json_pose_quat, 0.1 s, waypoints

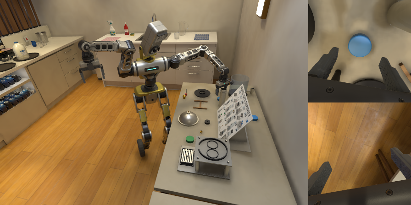R 345 -429 461, 0 0 -100, -10 100 0, 110. L 250 581 74, 0 0 -100, 18 -98 0, 76. Base. Camera 1461 -297 941, -82 18 -55, 26 96 -8
{"right": {"position": [0.345, -0.429, 0.461], "rotation": [0.000, -0.048, 0.999, -0.001], "gripper": 0.110}, "left": {"position": [0.250, 0.581, 0.074], "rotation": [0.002, 0.996, 0.089, -0.001], "gripper": 0.076}, "base": [0.000, 0.000, 0.000]}

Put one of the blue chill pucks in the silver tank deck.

{"right": {"position": [0.345, -0.428, 0.462], "rotation": [0.000, -0.043, 0.999, -0.001]}, "left": {"position": [0.252, 0.580, 0.055], "rotation": [0.001, 0.997, 0.081, 0.000]}}
